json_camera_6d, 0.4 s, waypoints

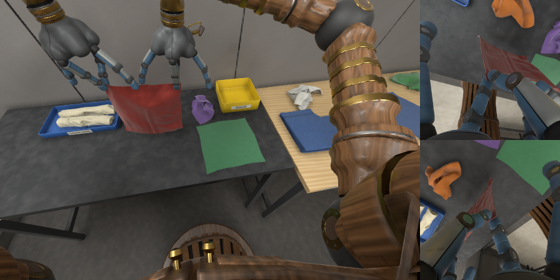R -119 -202 573, -12 59 80, 5 81 -59, 0, tips 0 -9 181, 115 0 177, 2 8 183, -116 0 177. L -348 -184 527, 8 54 84, 19 -84 51, 0, tips 0 8 180, 115 0 177, -2 -7 183, -116 0 177. Base. Head -10 54. Camera 649, 0 -58 -81
{"right": {"position": [-0.119, -0.202, 0.573], "rotation": [0.992, 0.032, 0.122, 0.046, 0.809, -0.587], "gripper": 0.000, "thumb": [0.000, -0.009, 0.181], "index": [0.115, 0.000, 0.177], "middle": [0.002, 0.008, 0.183], "ring": [-0.116, 0.000, 0.177]}, "left": {"position": [-0.348, -0.184, 0.527], "rotation": [-0.978, -0.122, 0.172, 0.195, -0.836, 0.514], "gripper": 0.000, "thumb": [0.000, 0.008, 0.180], "index": [0.115, 0.000, 0.177], "middle": [-0.002, -0.007, 0.183], "ring": [-0.116, 0.000, 0.177]}, "base": [0.000, 0.000, 0.000], "head": [-0.172, 0.942]}

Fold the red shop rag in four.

{"right": {"position": [-0.123, -0.212, 0.573], "rotation": [0.999, -0.020, 0.038, 0.039, 0.808, -0.587], "gripper": 0.000, "thumb": [0.000, 0.009, 0.170], "index": [0.115, 0.000, 0.177], "middle": [0.000, -0.019, 0.167], "ring": [-0.116, 0.000, 0.177]}, "left": {"position": [-0.358, -0.182, 0.544], "rotation": [-1.000, 0.004, 0.003, -0.001, -0.819, 0.574], "gripper": 0.000, "thumb": [0.000, -0.009, 0.171], "index": [0.116, 0.000, 0.177], "middle": [0.000, 0.019, 0.168], "ring": [-0.116, 0.000, 0.177]}, "base": [0.000, 0.000, 0.000], "head": [-0.172, 0.942]}
